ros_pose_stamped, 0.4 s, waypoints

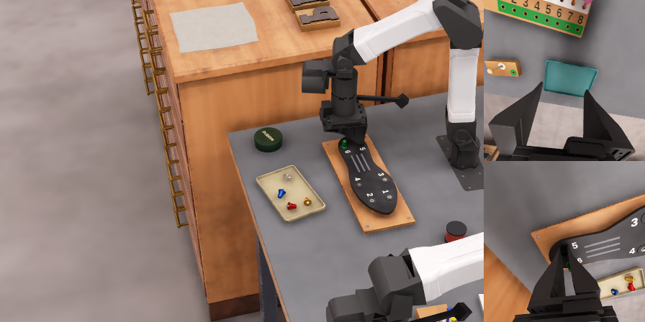R 288 -377 829, 1 0 -100, 7 100 0, 12. L 396 294 889, 1 -4 -100, -4 100 -4, 75. Camera 725 1032 2048, -8 -75 -66, -99 16 -6
right_pose: {position: {x: 0.2879, y: -0.3768, z: 0.8293}, orientation: {x: 0.033, y: 0.999, z: -0.002, w: 0.004}}
right_gripper: {position: 0.0122}
left_pose: {position: {x: 0.3963, y: 0.2942, z: 0.8887}, orientation: {x: -0.020, y: 1.000, z: -0.020, w: 0.002}}
left_gripper: {position: 0.0750}

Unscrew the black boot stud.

right_pose: {position: {x: 0.2873, y: -0.3774, z: 0.8291}, orientation: {x: -0.389, y: 0.921, z: -0.006, w: 0.003}}
right_gripper: {position: 0.0023}
